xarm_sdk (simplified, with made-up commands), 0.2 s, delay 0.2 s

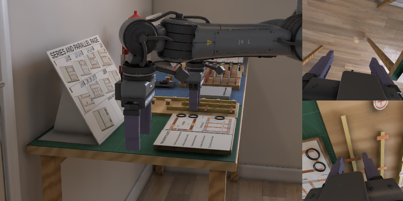R 390 -265 35, 0 0 -100, -1 -100 0, 50. L 429 419 146, 0 0 -100, 0 -100 0, 94. Base. Camera 214 1330 466, 20 -95 -25, -98 -20 0
right.set_servo_cartesian([390.0, -264.5, 35.3, -179.8, -0.1, -0.8])
right.set_gripper_position(448)
left.set_servo_cartesian([429.2, 419.4, 146.2, -180.0, 0.0, 0.0])
left.set_gripper_position(850)
base.move(0.0, 0.0, 0.0)

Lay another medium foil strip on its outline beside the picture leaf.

right.set_servo_cartesian([390.0, -264.4, 36.2, -179.7, -0.1, -0.3])
right.set_gripper_position(340)
